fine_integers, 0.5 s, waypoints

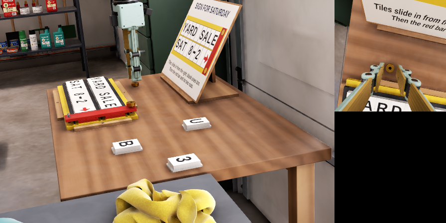R 876 382 50, 0 0 -100, 7 -100 0, 36. Camera 587 -1341 456, 21 93 -30, 96 -25 -9
87610,38237,4985,31360,1134,-12,3629

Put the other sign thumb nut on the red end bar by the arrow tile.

87598,38234,2985,31364,1069,-62,3630
